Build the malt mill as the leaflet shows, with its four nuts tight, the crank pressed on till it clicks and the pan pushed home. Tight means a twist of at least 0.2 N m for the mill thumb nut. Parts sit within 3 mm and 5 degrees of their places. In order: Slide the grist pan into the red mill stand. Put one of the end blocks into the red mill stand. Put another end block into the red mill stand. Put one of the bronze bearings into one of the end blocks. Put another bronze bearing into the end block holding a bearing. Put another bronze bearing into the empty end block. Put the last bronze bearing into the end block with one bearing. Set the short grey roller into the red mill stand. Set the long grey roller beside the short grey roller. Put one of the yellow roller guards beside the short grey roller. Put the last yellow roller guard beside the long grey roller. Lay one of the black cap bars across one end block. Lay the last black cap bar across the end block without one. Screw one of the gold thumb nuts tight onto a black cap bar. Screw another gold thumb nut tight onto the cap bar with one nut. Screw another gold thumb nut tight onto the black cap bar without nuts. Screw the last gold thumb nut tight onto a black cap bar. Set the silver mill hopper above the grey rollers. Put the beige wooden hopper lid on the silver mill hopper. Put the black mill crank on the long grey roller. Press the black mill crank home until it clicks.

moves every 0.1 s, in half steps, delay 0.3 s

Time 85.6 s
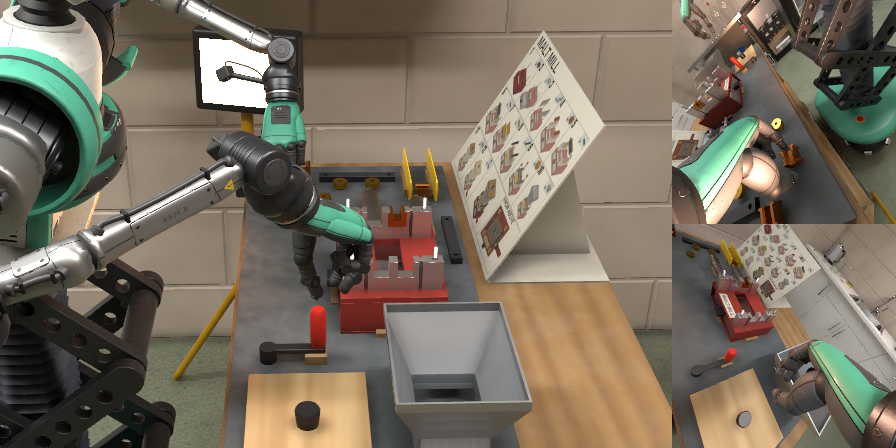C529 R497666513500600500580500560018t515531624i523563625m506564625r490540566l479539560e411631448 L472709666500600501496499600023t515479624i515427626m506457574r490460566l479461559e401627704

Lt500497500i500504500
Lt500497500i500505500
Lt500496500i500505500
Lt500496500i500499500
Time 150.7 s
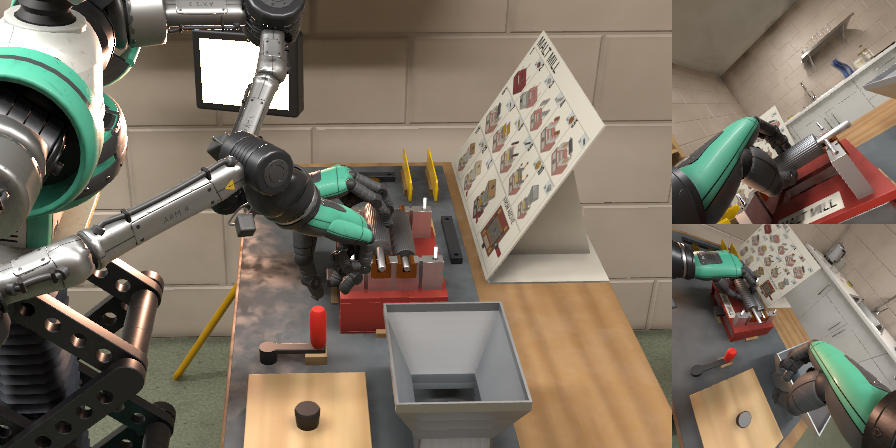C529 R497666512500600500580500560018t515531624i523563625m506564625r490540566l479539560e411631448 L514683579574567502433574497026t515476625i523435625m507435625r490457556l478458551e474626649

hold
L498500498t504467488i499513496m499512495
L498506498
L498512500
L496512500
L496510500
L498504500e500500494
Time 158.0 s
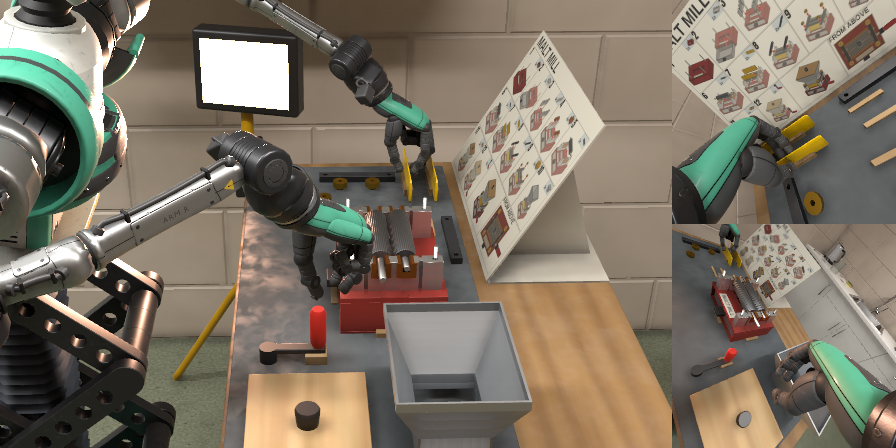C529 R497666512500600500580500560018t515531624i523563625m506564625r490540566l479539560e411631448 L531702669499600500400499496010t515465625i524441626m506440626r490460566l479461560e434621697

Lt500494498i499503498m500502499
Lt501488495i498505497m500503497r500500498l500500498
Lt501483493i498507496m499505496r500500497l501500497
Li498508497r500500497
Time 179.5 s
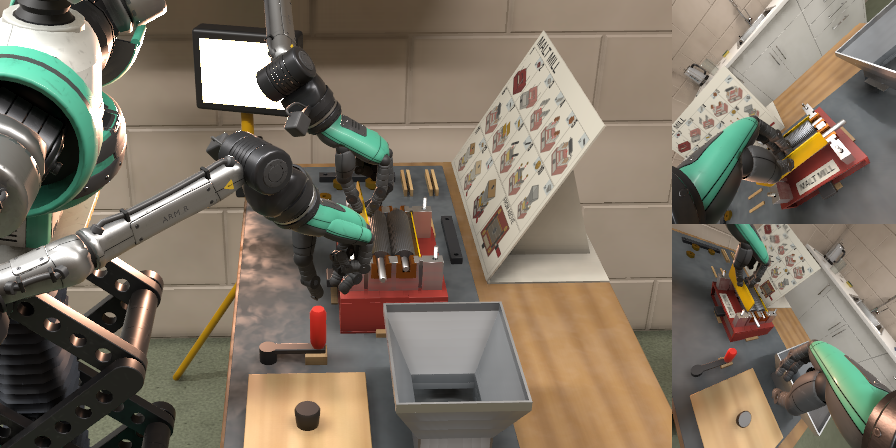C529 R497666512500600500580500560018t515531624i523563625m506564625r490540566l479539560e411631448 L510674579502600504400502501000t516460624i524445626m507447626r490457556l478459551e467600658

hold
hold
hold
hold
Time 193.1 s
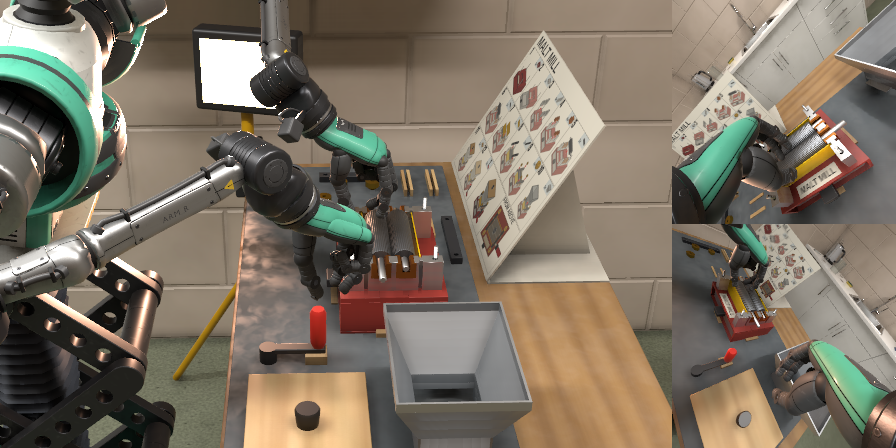C529 R497666512500600500580500560018t515531624i523563625m506564625r490540566l479539560e411631448 L510675579507600505400507502027t514479627i523424629m505448617r490460566l478461560e467600657

Li498498499m500500495
hold
Lm500499498
L500500502500502500500t500490502i500505501
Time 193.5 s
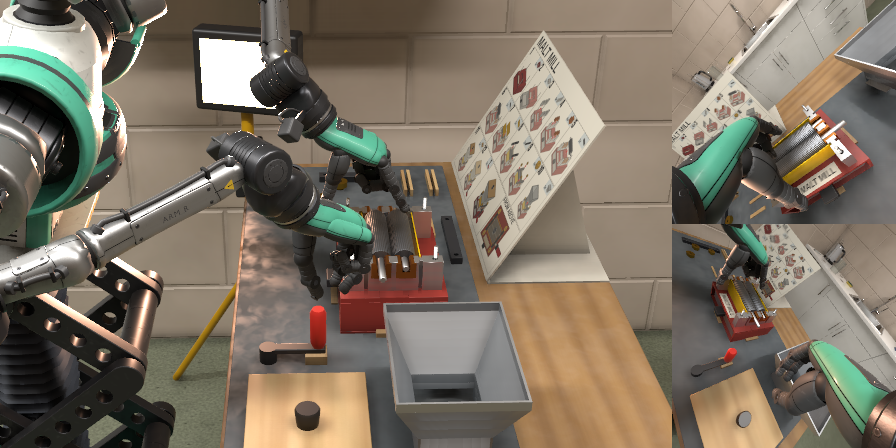C529 R497666512500600500580500560018t515531624i523563625m506564625r490540566l479539560e411631448 L510675579507600505400507502069t515510623i516395624m506457578r490460566l478461560e467600657

L499498508500508500500t500484502i500511501
L499496520500516500500t500484501i500512500
L498494536498528502500t500489500e468498556
L496496552498536502500t500490499i500508499e453500577
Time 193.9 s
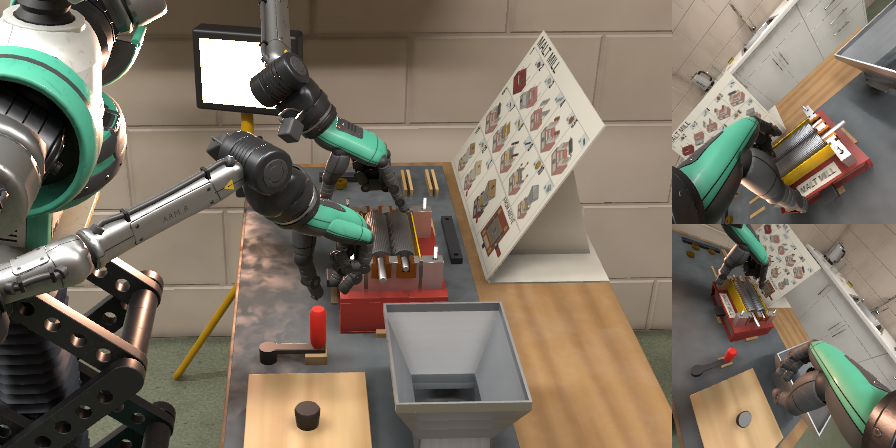C529 R497666512500600500580500560018t515531624i523563625m506564625r490540566l479539560e411631448 L510675579507600505400507503067t515510623i515398625m506457574r490460566l478461560e467600657

L495498566498542502500t500487500i500512500
L495504574498540502500t500487500i500513500
L497506576498538502500t500489500i500513500
L497510576500536502500t500501500i500502500
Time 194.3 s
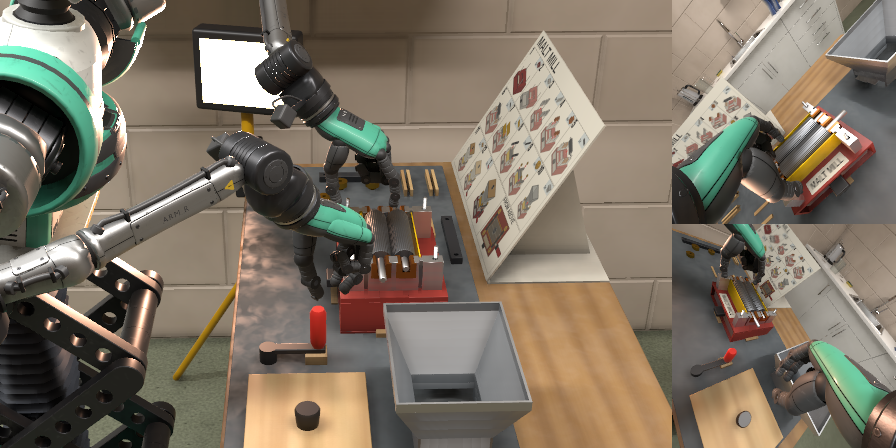C529 R497666512500600500580500560018t515531624i523563625m506564625r490540566l479539560e411631448 L510674585507600503402507520042t515492624i515412625m506456575r490460566l478461560e462600668

L497512574500534502500t500497499i500505499m500500498r500500499l500499499
L499514574500530502500t499500500i500503500m500500499r500500501l501500500
L499516576500530502500t500497500m500500501r500500501
L497516576500530502500t500500501i500499500m500500501
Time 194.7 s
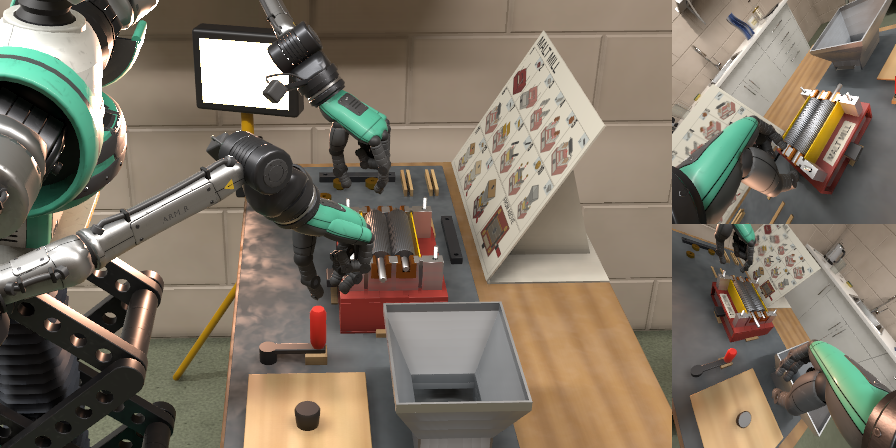C529 R497666513500600500580500560018t515531624i523563625m506564625r490540566l479539560e411631448 L510676601507600501412506546023t515479624i515426625m506456575r490460566l478461560e448605685

L497516576500528502500t500494499i500505499m500500499r500500499l500500499e450538533
L497518574500528502500t500498500i500502500m499500500r500500499l500499500e450546527
L497520576502528502500t500496499i500504500m500500499
L497520576502528502500t500501501i500498501m500500501
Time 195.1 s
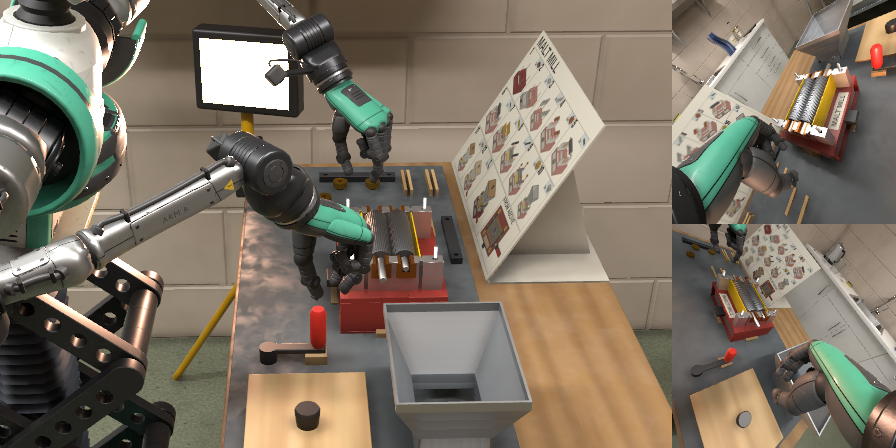C529 R497666512500600500580500560018t515531624i523563625m506564625r490540566l479539560e411631448 L509679616505600499423505564021t515478624i515428625m506457574r490460566l479461560e436611695

L497522574502530502500t500498500i500501500
L499522572500530502500t500501500i500499500l500501500
L499522572500530500500t500501500
L497522574502530500500r500500501
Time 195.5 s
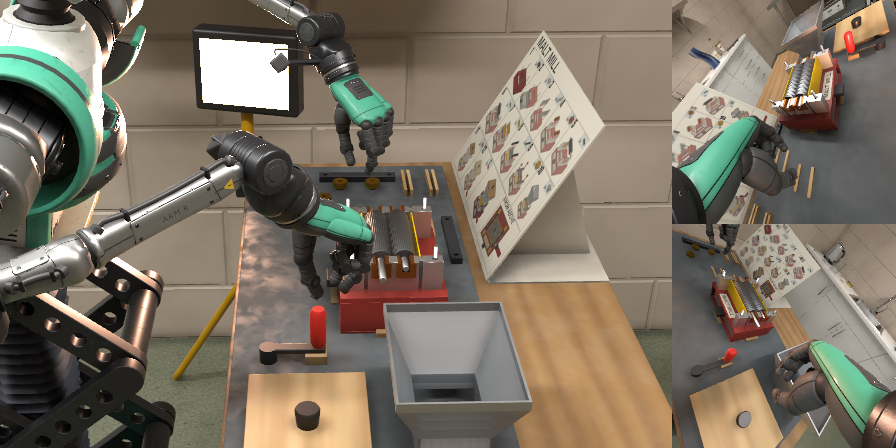C529 R497666513500600500580500560018t515531624i523563625m506564625r490540566l479539560e411631448 L509683632504600499437503578016t515475624i515431625m506457573r490460566l479460560e427618700

L497524574502530502500
L497524574502532502500
L499524572502534502500e516500495
L497526570502534502500e527500492
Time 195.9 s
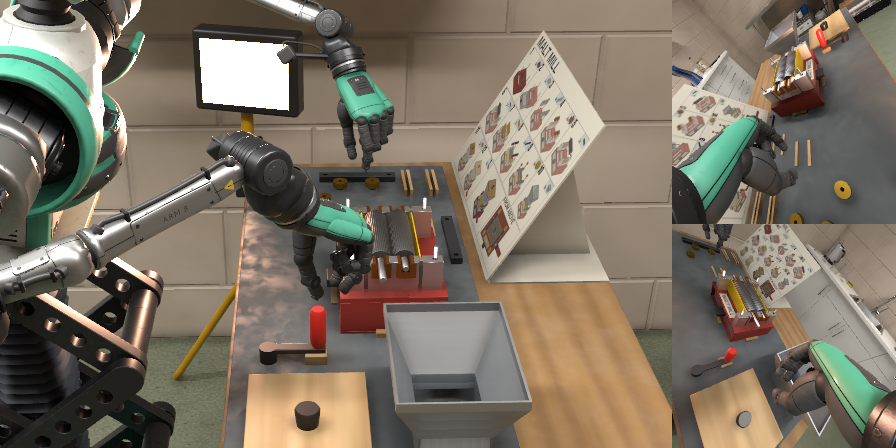C529 R497666513500600500580500560018t515531624i523563625m506564625r490540566l479539560e411631448 L509688647503600498455503589017t515476624i516430625m506457574r490460566l479461560e424621701

L499528570502536502500e535502488
L498530566502536500500
L498534558502530500500
L497532542502520500500
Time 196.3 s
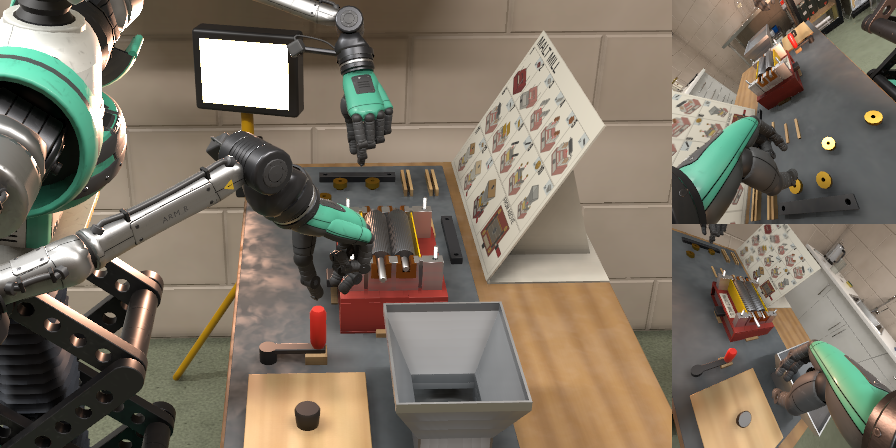C529 R497666513500600500580500560018t515531624i523563625m506564625r490540566l479539560e411631448 L509693662501600499476501597018t515476624i516430625m506457574r490460566l479461560e428622700

L498526524
L499516508
hold
L500500500
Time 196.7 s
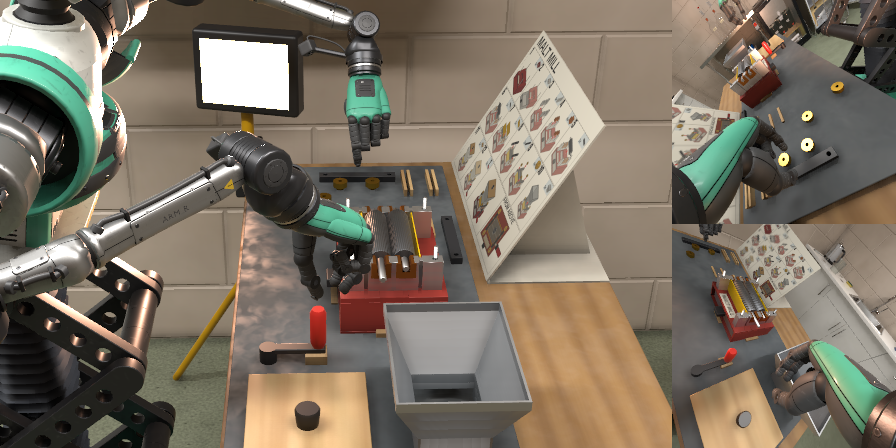C529 R497666513500600500580500560018t515531624i523563625m506564625r490540566l479539560e411631448 L509699673500600499497501600018t515476624i516430625m506457574r490460566l479461560e434624698

hold
hold
hold
L500504500
L500512500
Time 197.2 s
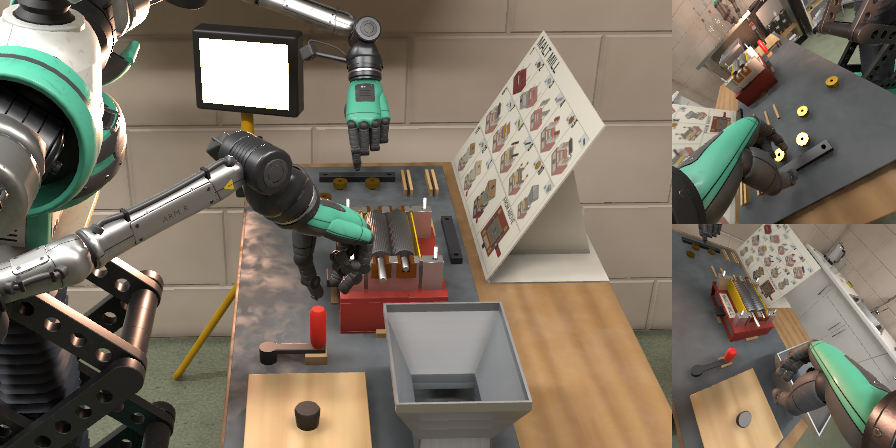C529 R497666513500600500580500560018t515531624i523563625m506564625r490540566l479539560e411631448 L509702675500600500498500600018t515476624i516430625m506457574r490460566l479461560e435625697

L500522500502500500500
L502530500
L502532500
L500528500
L498518502
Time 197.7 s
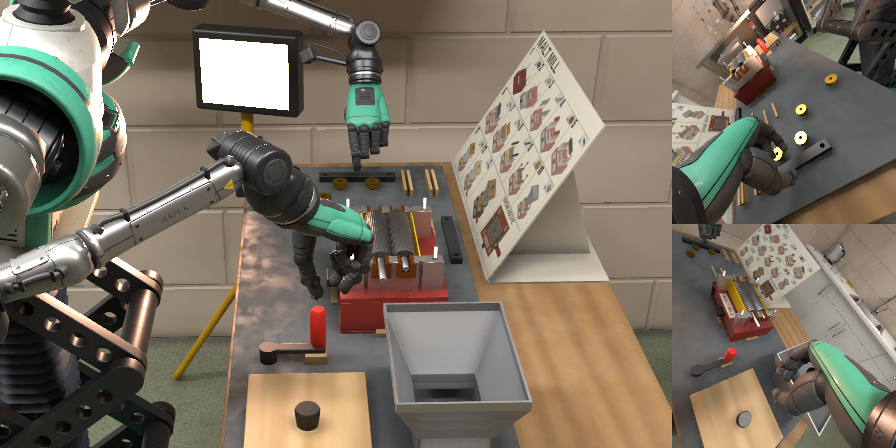C529 R497666512500600500580500560018t515531624i523563625m506564625r490540566l479539560e411631448 L509704675500600500498500600018t515476624i516430625m506457574r490460566l479461560e435626697

L500510502
hold
Li499501500
Lt500499500i499500500
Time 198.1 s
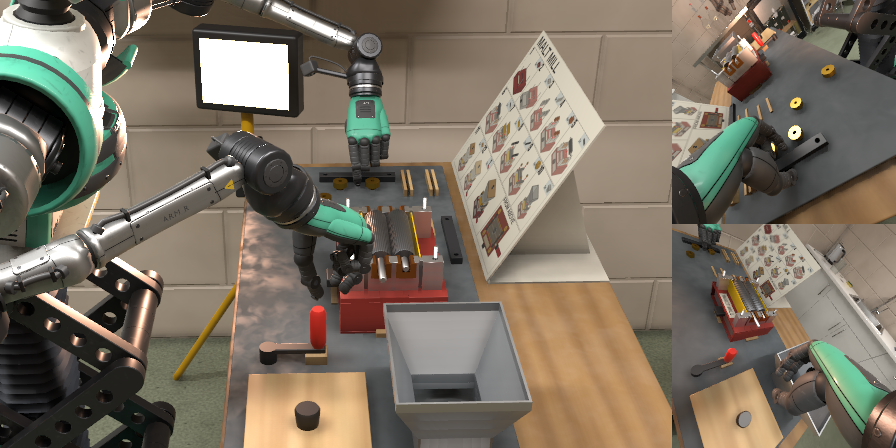C529 R497666513500600500580500560018t515531624i523563625m506564625r490540566l479539560e411631448 L509709675500600500498500600018t515476624i516430625m506457574r490460566l479461560e437628696

Lt500493499i500505499m500500499r500500499l500499499
Lt501486497i501511498m500500497r500500497l501500497
Lt501481495i502517496l501500497
Lt501481495i502514496m500500497r500500497l501500497
Lt501487496i501511496m500500497r500500497l501500497
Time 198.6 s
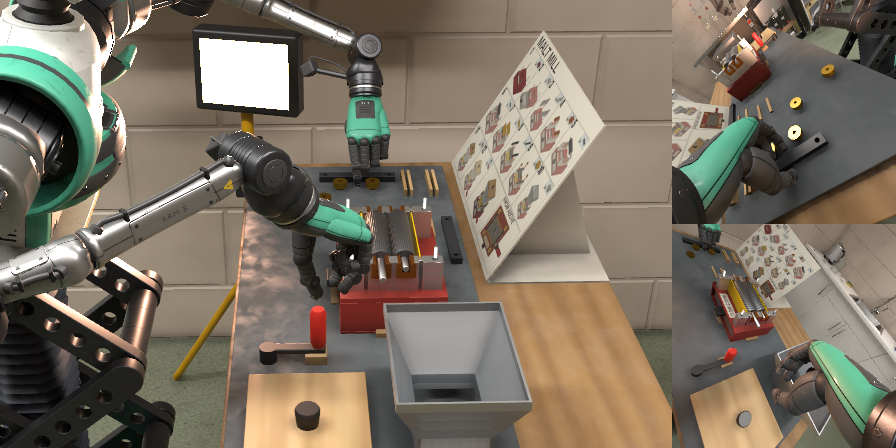C529 R497666512500600500580500560018t515531624i523563625m506564625r490540566l479539560e411631448 L509709675500600501498499600016t515475624i515432625m506457574r490460566l479461559e437628696

Lm500500497r500500497
Lt501487496i501512497m500500497r500500497l500500498
Lm500500497r500500497l500500498
Lt501486496i502513496m500500497l500499498
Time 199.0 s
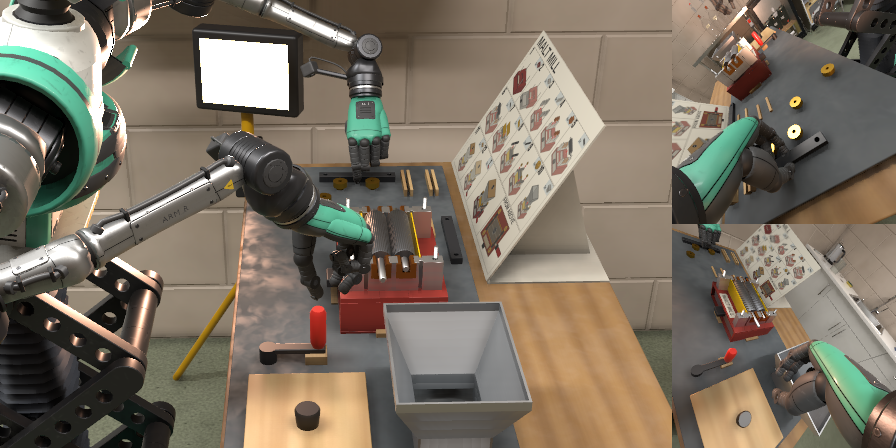C529 R497666512500600500580500560018t515531624i523563625m506564625r490540566l479539560e411631448 L509710675500600501498499600004t516467623i516439623m506457569r490460562l479461555e437628696

hold
Lt501485496m500500497r500499498l500499499
L500498500
L500490498
L501470492m500498499r499499499l500499499
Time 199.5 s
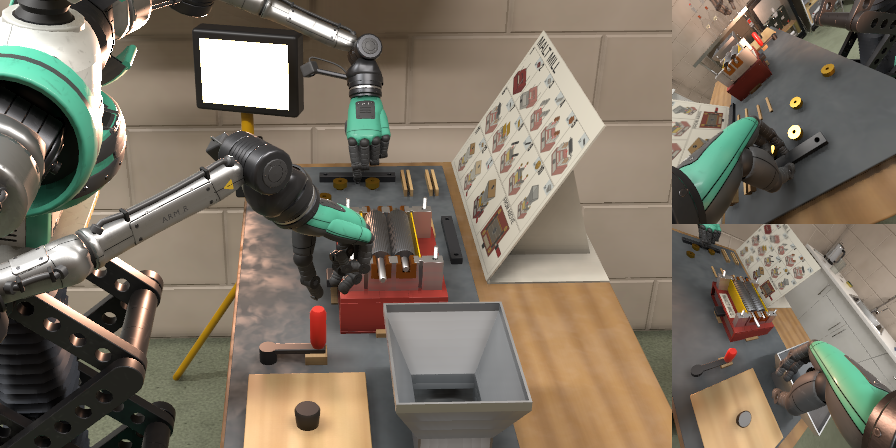C529 R497666512500600500580500560018t515531624i523563625m506564625r490540566l479539560e411631448 L509710675500600501498499600004t515467623i516439624m506457565r490460558l479460552e437628696

L503446480e492474505
L505426460
L508418440r500498499l500499500
L511418425
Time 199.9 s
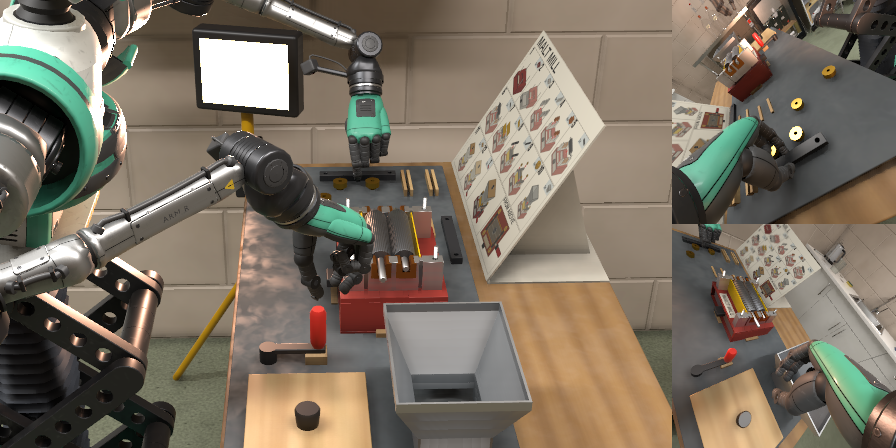C529 R497666513500600500580500560018t515531624i523563625m506564625r490540566l479539560e411631448 L509707674500600501498499600004t515467624i516439624m506456563r490459557l479459552e436627696

L514422417
L514428411498498502500
L514434407e523474488
L515440403e527470484
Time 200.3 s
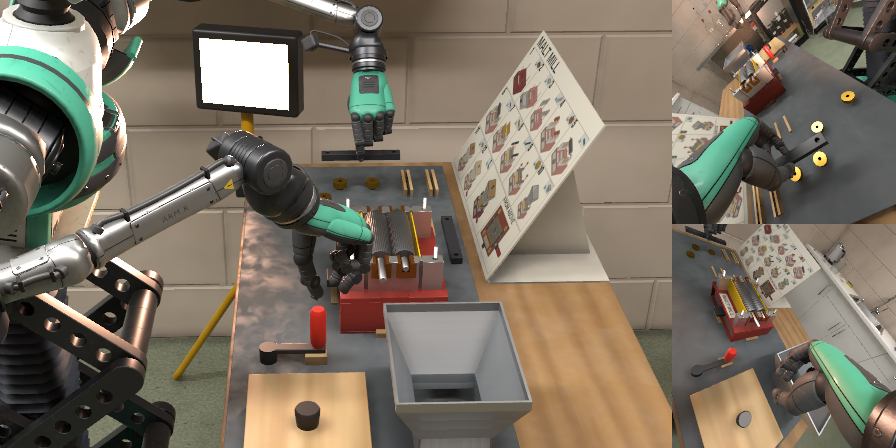C529 R497666512500600500580500560018t515531624i523563625m506564625r490540566l479539560e411631448 L511692663501600501498499600005t515467624i516439624m507455562r490457556l478458551e435622697

L515444401e531470480
L515452399
L517456395
L515464393
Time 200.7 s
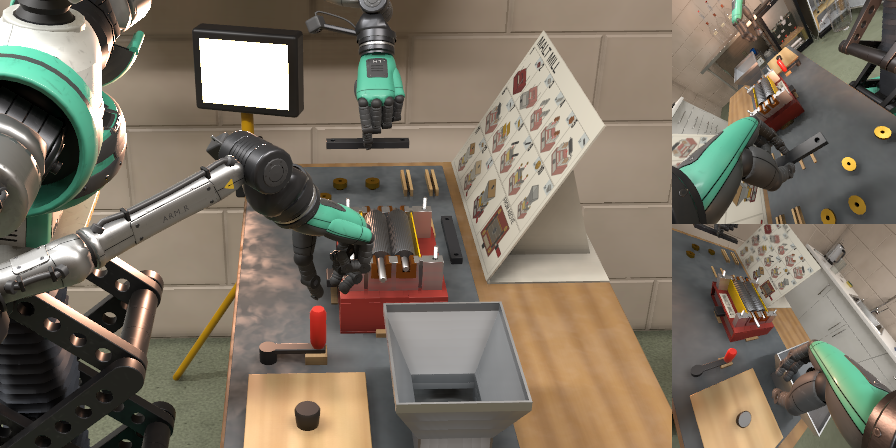C529 R497666513500600500580500560018t515531624i523563625m506564625r490540566l479539560e411631448 L513678644500600500497500600005t515466624i516439624m507455562r490457556l478458551e439617695

L517472391e549478459
L515490393e551480453
L515512397e551490451
L512532415e545504457
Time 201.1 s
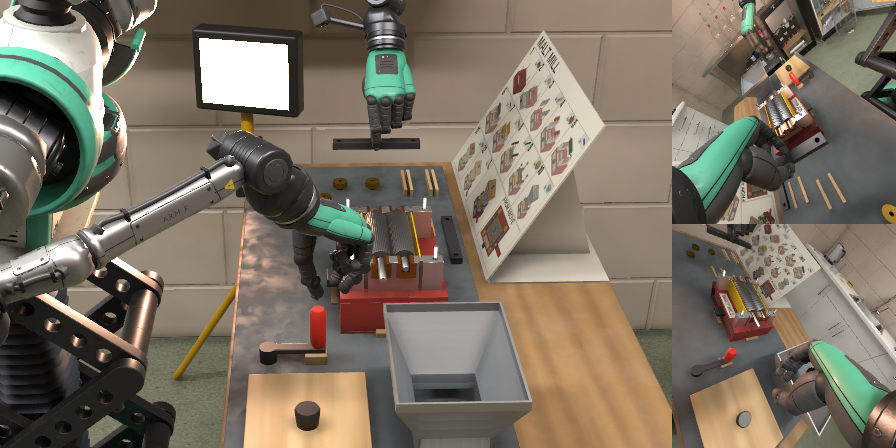C529 R497666513500600500580500560018t515531624i523563625m506564625r490540566l479539560e411631448 L516669623500600500497500600005t515466624i516439624m507455562r490457556l478458551e447612688

L510542441e532510468
L506536468
L501524488
L500512500
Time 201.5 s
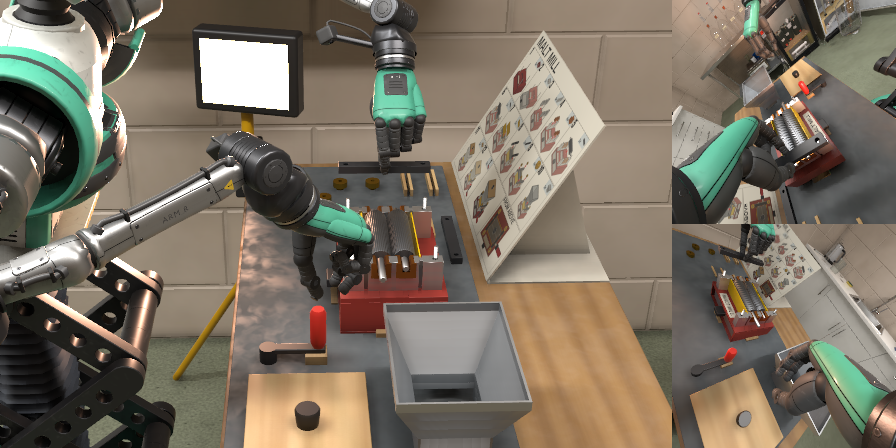C529 R497666512500600500580500560018t515531624i523563625m506564625r490540566l479539560e411631448 L518671602499600500497500600005t515466624i516439624m507455562r490457556l478458551e458610678

hold
L500500502
hold
hold
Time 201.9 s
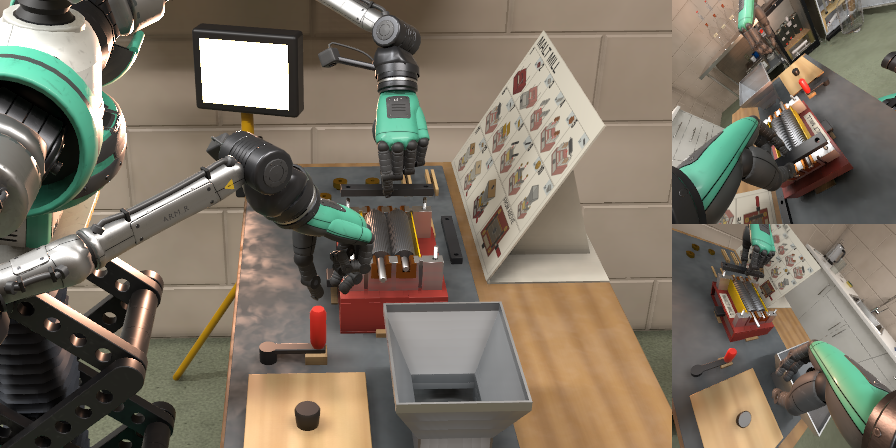C529 R497666513500600500580500560018t515531624i523563625m506564625r490540566l479539560e411631448 L519676597500600500497500600005t515466624i516439624m507455562r490457556l478458551e460612675

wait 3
L500502500500498500500
L498506502502496498500
L498508502
L498506502
L498506500
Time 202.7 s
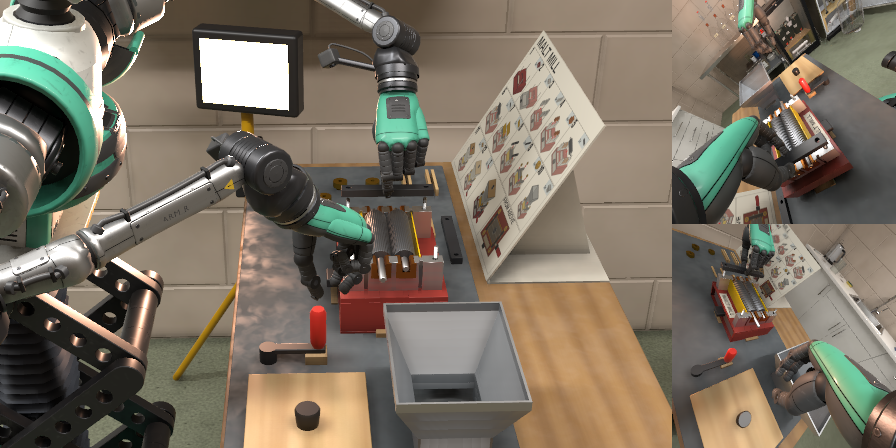C529 R497666512500600500580500560018t515531624i523563625m506564625r490540566l479539560e411631448 L519676597500600500496500600005t515466624i516439624m507455562r490457556l478458551e460612676

L498504498
hold
L500500498
L502500498
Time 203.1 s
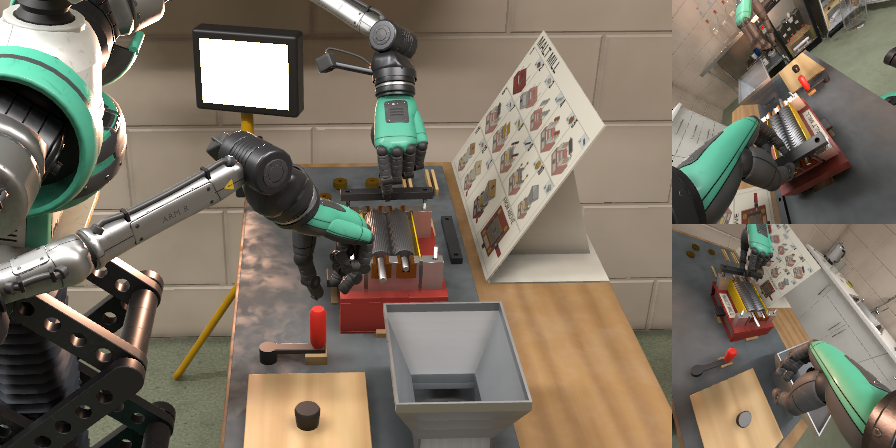C529 R497666512500600500580500560018t515531624i523563625m506564625r490540566l479539560e411631448 L519678598501600501495499600005t515466624i516439624m507455562r490457556l478458551e460612676

L502502500
L500502502
L498502504
L498504502
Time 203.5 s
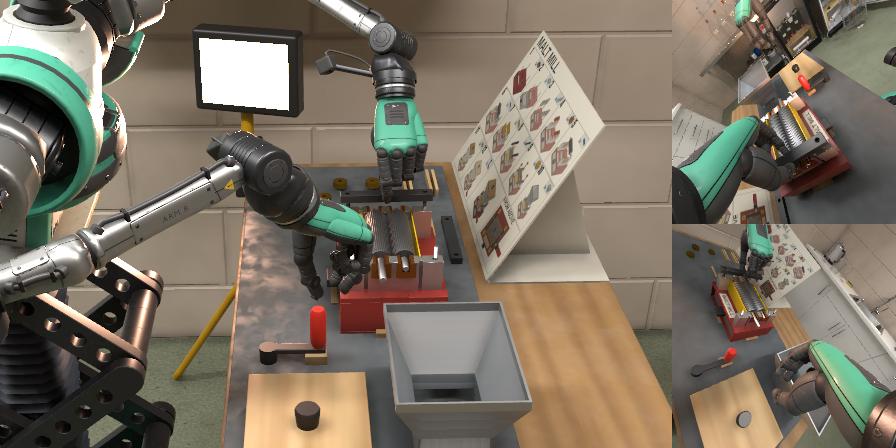C529 R497666512500600500580500560018t515531624i523563625m506564625r490540566l479539560e411631448 L519679597501600501495499600005t515466624i516439624m507455562r490457556l478458551e460612676

L500508500
L500506498
hold
hold
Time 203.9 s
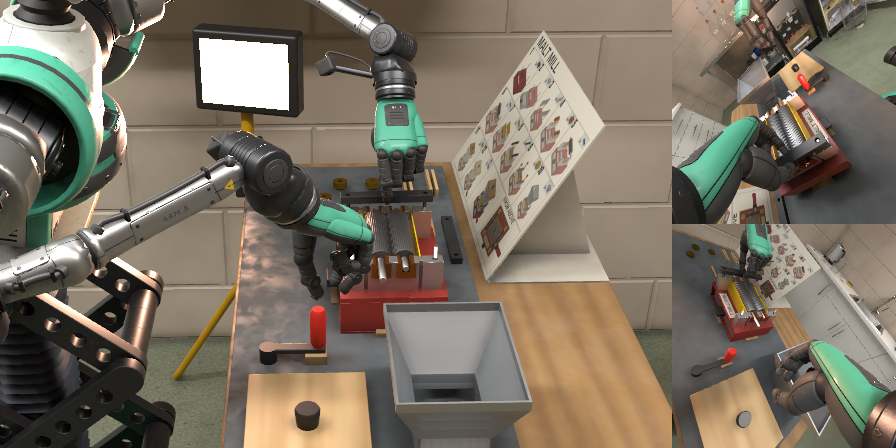C529 R497666513500600500580500560018t515531624i523563625m506564625r490540566l479539560e411631448 L519679598501600501495499600004t515466624i516439624m507455562r490457556l478458551e460613676

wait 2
L500504500
L500508500
L500508500
L498506502
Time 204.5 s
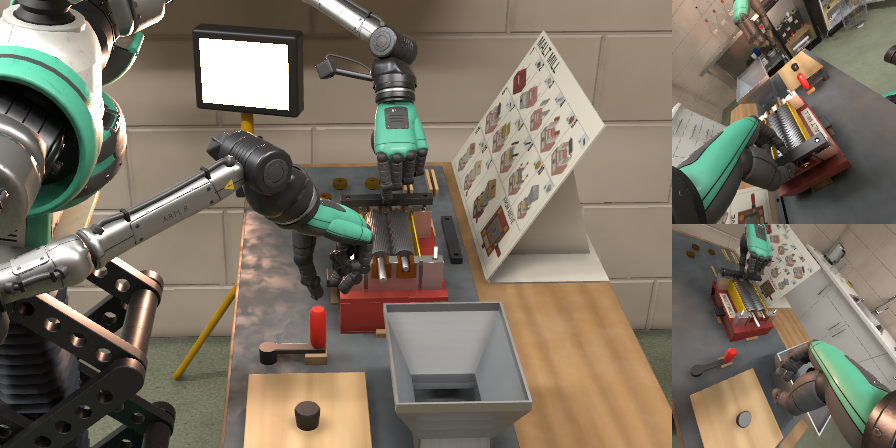C529 R497666513500600500580500560018t515531624i523563625m506564625r490540566l479539560e411631448 L519680598501600501495499600004t515466624i516439624m507455562r490457556l478458551e460613676

L498504498
L498504496
L500502500
L500500506
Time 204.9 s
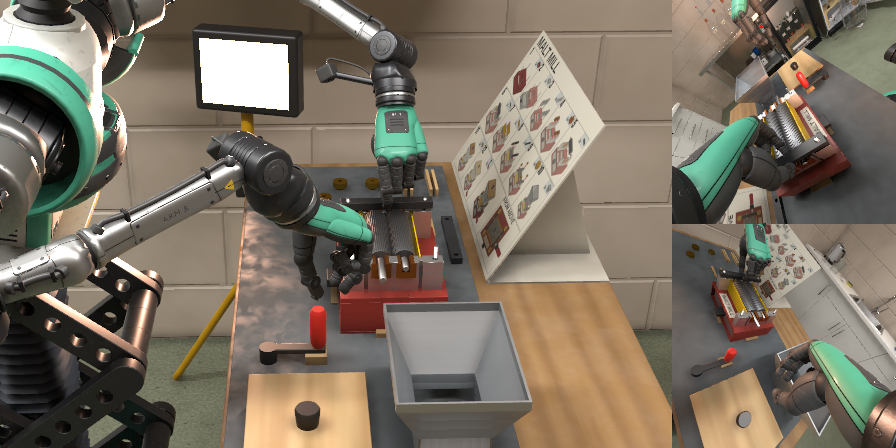C529 R497666512500600500580500560018t515531624i523563625m506564625r490540566l479539560e411631448 L519682598501600501495499600004t515466624i516439624m507455562r490457556l478458551e460614676

L502500502
L502500494
L502500498
L502500504
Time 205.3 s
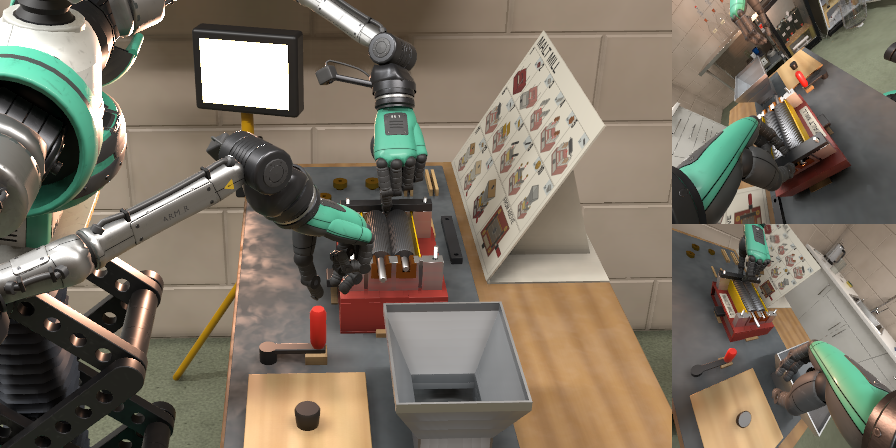C529 R497666512500600500580500560018t515531624i523563625m506564625r490540566l479539560e411631448 L519683598501600501495499600005t515466624i516439624m507455562r490457556l478458551e460614676

L502500502
L502500494
L502500496
L502500502
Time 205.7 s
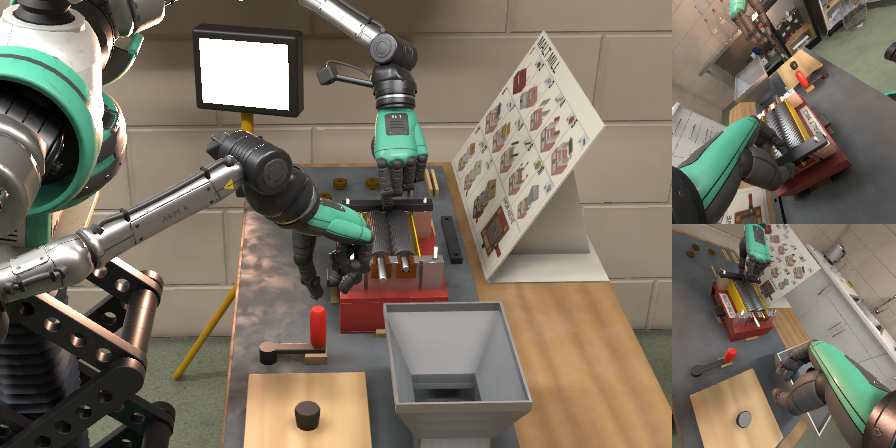C529 R497666513500600500580500560018t515531624i523563625m506564625r490540566l479539560e411631448 L519683598501600501495499600005t515467624i516439624m507455562r490457556l478458551e460615676

L500502504t501484494i502512496e500496500
L498502502e500496500
Le500498500
hold
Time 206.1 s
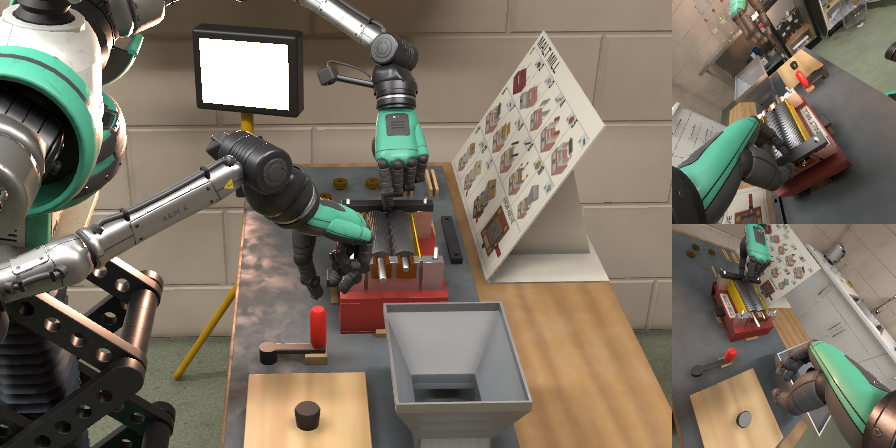C529 R497666513500600500580500560018t515531624i523563625m506564625r490540566l479539560e411631448 L519683598501600501495499600005t515467624i516439624m507455562r490457556l478458551e461615675

hold
L500502498t501493498i501507498
Lt500501500i500501500
Li500499500
Lt500501500i500498500
Lt500501500i500497500
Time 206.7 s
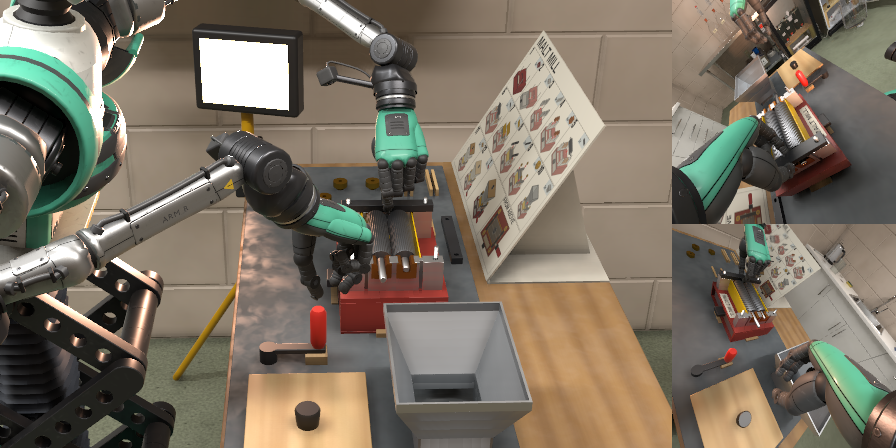C529 R497666513500600500580500560018t515531624i523563625m506564625r490540566l479539560e411631448 L519683598501600501495499600005t515467624i516439624m507455562r490457556l478458551e461614676

Lt500501500i500496501
Lt500501500
Li499495501
L500500500
Li499494501
hold
Li499494501
hold
L500498500
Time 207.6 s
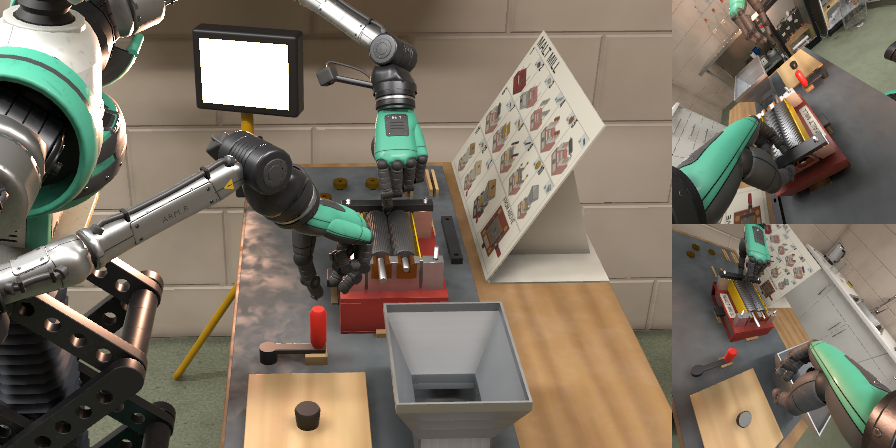C529 R497666513500600500580500560018t515531624i523563625m506564625r490540566l479539560e411631448 L519683598501600501495499600009t515470624i516436624m507455563r490457556l478458551e461614676

L500490500
L504474502500498500500t500502500i499496501
L506456504500496500500t500504500i500499500m500501502r500501502l500501501
L511450509500488500500t500505500i500501500m500502506r500502504l501502503e492476503
L521454515500474502500i500501500m500502507r500503505l501502506e488470505
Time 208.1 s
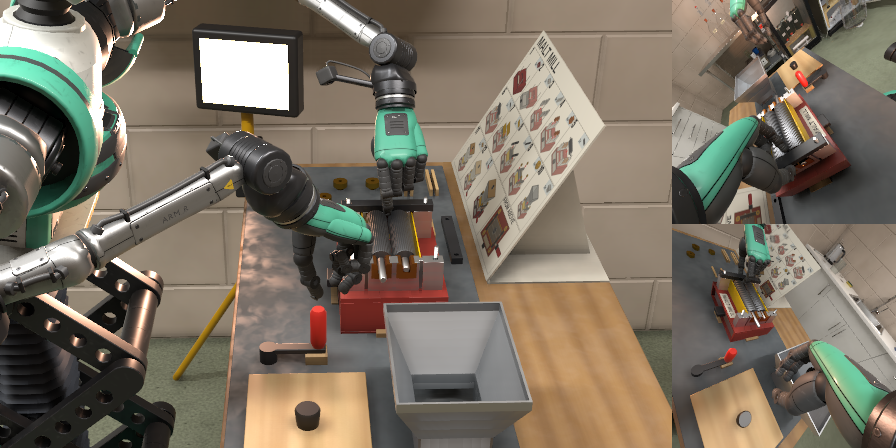C529 R497666512500600500580500560018t515531624i523563625m506564625r490540566l479539560e411631448 L519682598501600501495499600012t515470624i515432625m507455563r490457556l478458551e460614676

L529468522500460502500m500501507r500501506l500501504e485468507
L532486526500448500500m500500502
L534502528500440500500t500501500i500499500m500500502r500499503l500500502
L538508531500438498500m500500502r500500502
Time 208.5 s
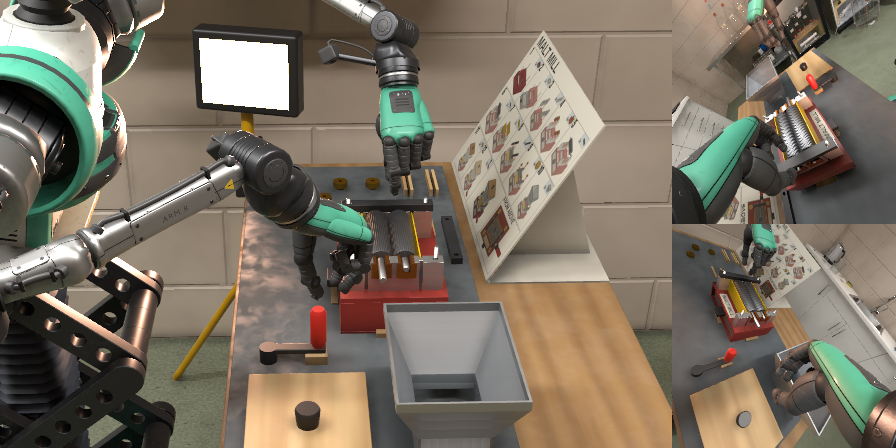C529 R497666512500600500580500560018t515531624i523563625m506564625r490540566l479539560e411630448 L521673599500600501486499599016t514475624i515431625m507457568r490459560l479460554e459610677

L536516533500438498500t501501501r500500502e494482500
L538524533500440500500m500500502l501500501e498498502
L538532531500440500500m500499502e506514500
L540540531502438498500l500500501e512518497
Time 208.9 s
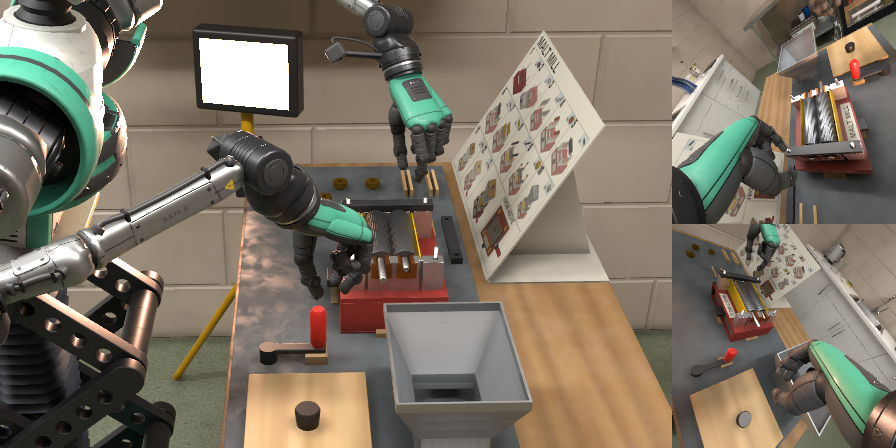C529 R497666513500600500580500560018t515531624i523563625m506564625r490540566l479539560e411631448 L529673605500600500448499586017t514476624i515430625m507457572r490459564l478460558e456604678

Re500502500 L538548529502438498500l500501501e517524491
L536550529502438498500e521526485
L532556526500438498500
L528562524502440498500
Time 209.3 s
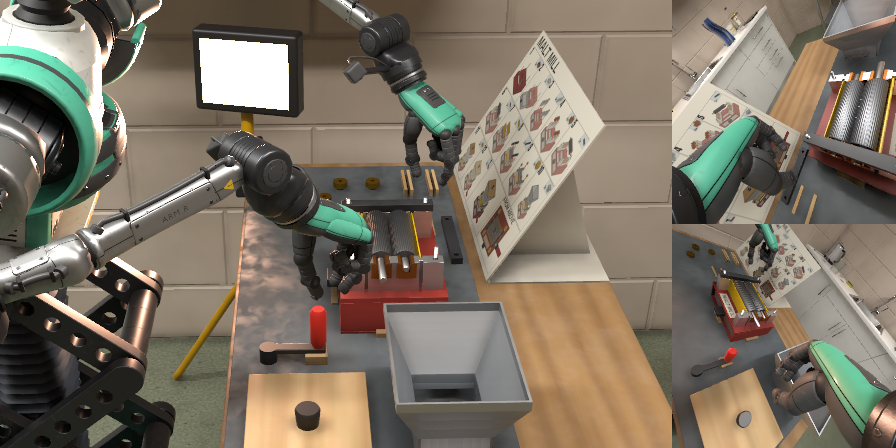C529 R497666513500600500580500560018t515531624i523563625m506564625r490540566l479539560e411631448 L537679611499600500417499556018t515476625i515430625m507457574r490459566l479460559e456606678

L525568520502448500500
L519568513502462500500
L511556509502476498500
L506538504e511514487
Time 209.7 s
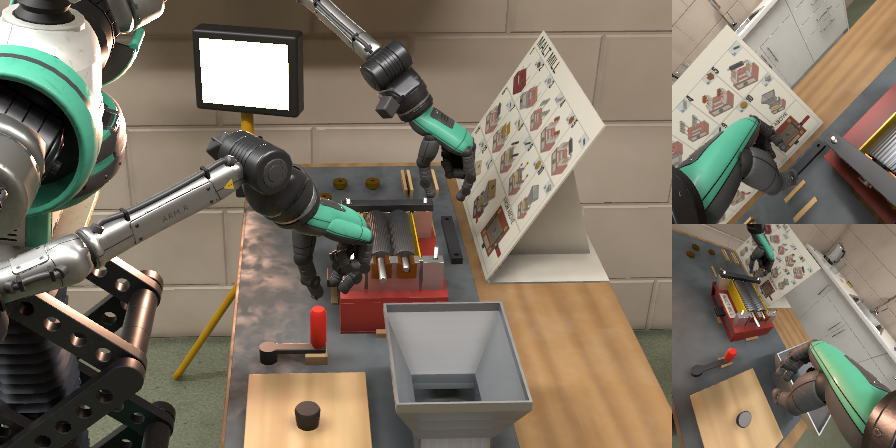C529 R497666513500600500580500560018t515531624i523563625m506564625r490540566l479539560e411630448 L544690617500600500401500516018t515476625i515430625m507456574r490459566l478461560e461611674

L502518502
L500506500500500500500
hold
hold
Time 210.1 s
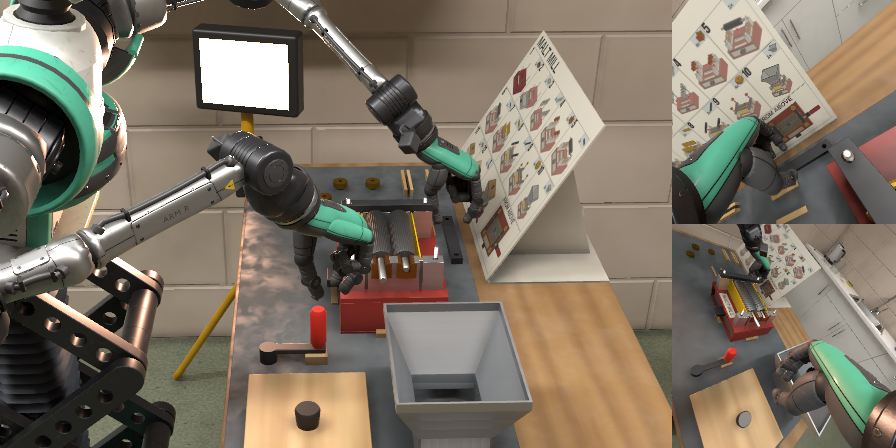C529 R497666513500600500580500560018t515531624i523563625m506564625r490540566l479539560e411631448 L547701619500600500400500497018t515476625i515430625m507456574r490459566l478461560e465616670

hold
L498504500
L498512500
L500522500
L500526498500498500500
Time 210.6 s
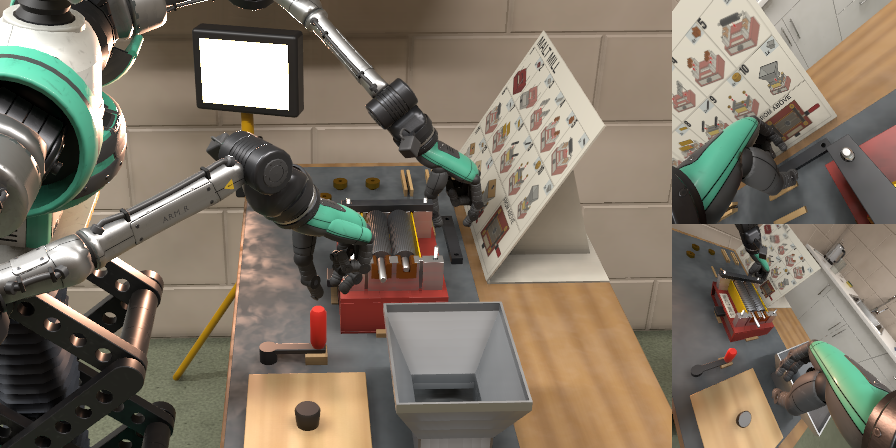C529 R497666513500600500580500560018t515531624i523563625m506564625r490540566l479539560e411631448 L547702619500600500400500496018t515476625i515430625m507456574r490459566l478461560e465616669

L500528500e502528500
L500524500e500530504
L500518502
L500508500
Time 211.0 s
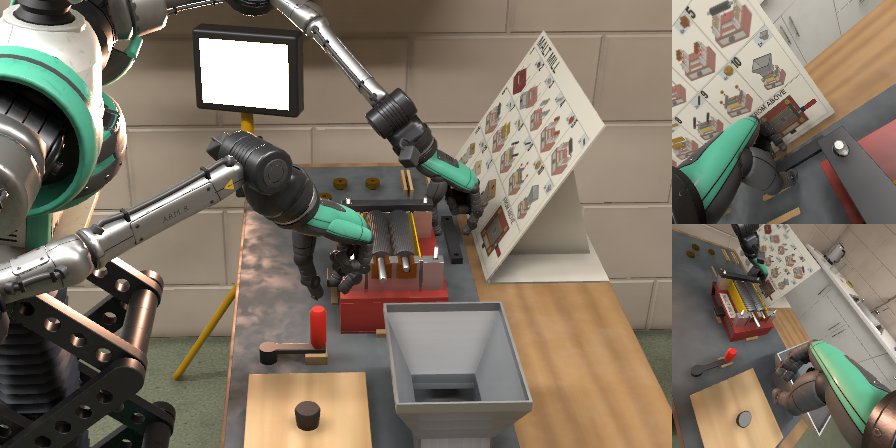C529 R497666512500600500580500560018t515531624i523563625m506564625r490540566l479539560e411631448 L547707618500600500400500496018t515476625i515430625m507456574r490459566l478461560e466619668

hold
hold
Lt500497500i500502501
Lt500494500i500504500
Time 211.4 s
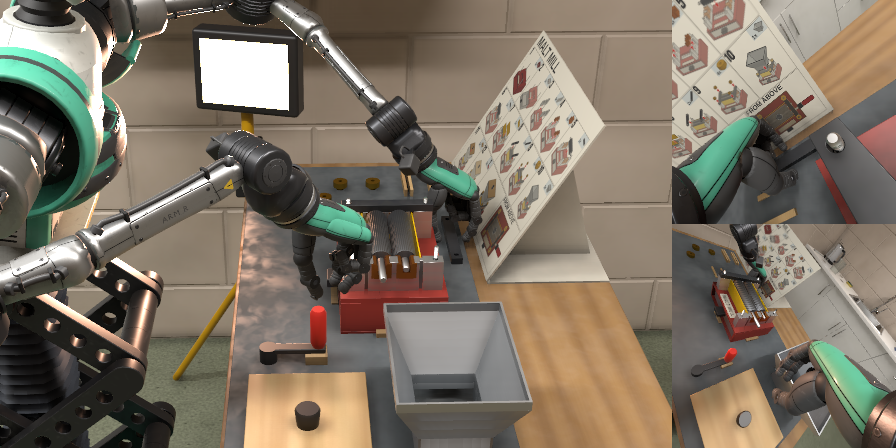C529 R497666512500600500580500560018t515531624i523563625m506564625r490540566l479539560e411631448 L547709618500600500400500496018t515476625i515430625m507456574r490459566l478461560e466622669

Li500505500
Lt500493500i500506500
Lt500493499i500505500
Lt500492499i500500499
Lt500493499i500499499
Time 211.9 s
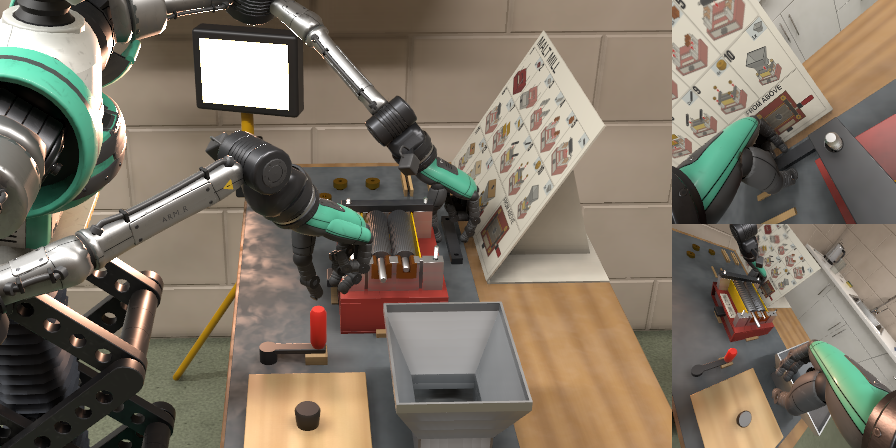C529 R496666512500600500580500560018t515531624i523563625m506564625r490540566l479539560e411631448 L547709618500600500400500496015t515475625i515433625m507456574r490459566l478461560e466622669

Lt500499500i500502500
Lt501493498i501510499m500500499r500500499l500500499
L500506502t501492497i502512497m500500497r500500497l501499498
Lt501490497i502512497m500500497l501500497
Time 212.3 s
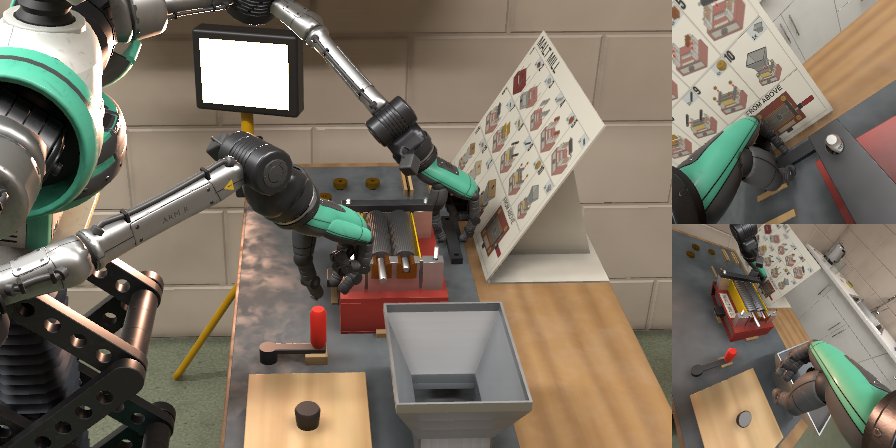C529 R497666512500600500580500560018t515531624i523563625m506564625r490540566l479539560e411631448 L547709618500600500400500496009t515469625i515434625m507456574r490459566l478461560e466622669

Lt501491497i502512496m500500497r500500497l501500497
Lt501490497i502513496m500500497r500500497
Lt501489497i502515496m500500497r500500497l500499498
Lm500500497r500500497l500499498
